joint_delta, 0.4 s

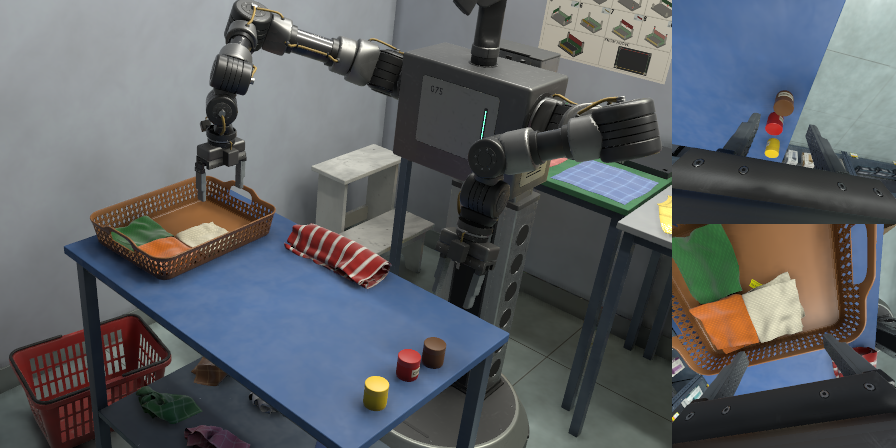R joints 115 43 -122 97 -73 15 52, 538 -369 156, 0 -1 -100, -100 0 0, 104. L joints 119 38 -126 129 -62 -7 -5, 478 271 147, 26 0 -97, 1 100 0, 64. Torso joints 703. Base. Camera 1591 918 947, -67 -58 -47, -68 73 7

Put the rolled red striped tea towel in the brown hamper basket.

R495472542647508473677500 L500501500500500499500500 B500500500
